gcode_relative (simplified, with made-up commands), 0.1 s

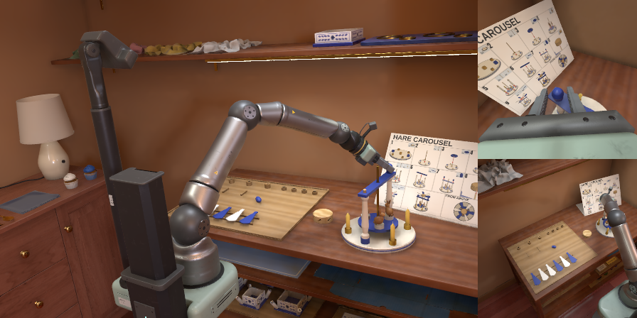R 685 -394 1008, 40 -66 -64, -85 -52 0, 38. Camera -850 -786 1594, 79 53 -32, 52 -85 -10

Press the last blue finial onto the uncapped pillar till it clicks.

G91 G1 X-2.4 Y4.3 Z4.1
